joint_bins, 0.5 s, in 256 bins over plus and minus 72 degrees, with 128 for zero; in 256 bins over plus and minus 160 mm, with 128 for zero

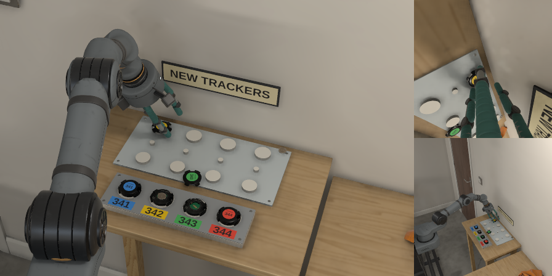R joints -15 -2 72 48 -39 54 -93, 799 123 28, 36 -21 -91, 89 38 26, 61. Torso joints 856. Base. Camera -305 -361 1104, 69 23 -69, 33 -94 1

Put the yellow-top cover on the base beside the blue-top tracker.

128 128 128 128 128 128 128 100 128 128 128 128
